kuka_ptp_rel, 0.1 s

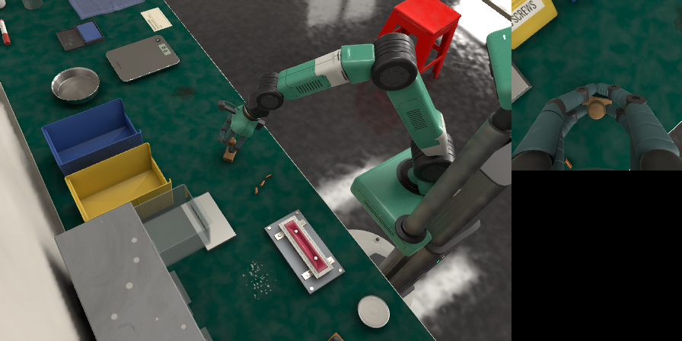R joints -51 30 96 0 29 91, 439 467 73, 28 34 -90, 77 -63 0, 0, tips 18 -6 147, 18 6 147, -18 19 147, -18 -21 147. Torso joints 637. Camera -228 879 1096, 43 -35 -83, -54 -84 7

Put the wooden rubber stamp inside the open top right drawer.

PTP_REL {A1 0.00, A2 0.16, A3 0.23, A4 0.00, A5 -0.39, A6 0.00}
SET_torso({t1 7.6})
